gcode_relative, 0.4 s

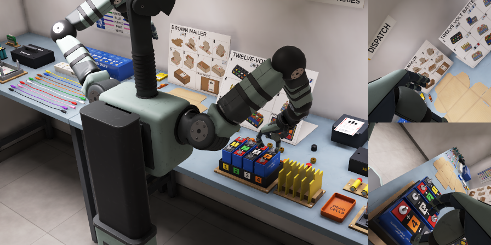R 388 -230 138, 2 0 -100, 2 100 0, 49, tips 12 10 104, 20 74 105, 6 69 105, -8 34 55. L 435 359 400, 0 0 -100, -100 0 0, 81, tips 13 10 103, 18 -89 104, 3 -89 105, -11 -90 102. Base. Camera -886 -959 1087, 65 57 -50, 63 -77 -6

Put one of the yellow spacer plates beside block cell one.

T1 G91 G1 X-4.0 Y-54.0 Z12.5 A0.4 B1.2 C-0.8 S45.6
T1 M100 (index) 0.5 -1.3 -0.1
T2 G91 G1 X-0.3 Y-0.6 Z0.3
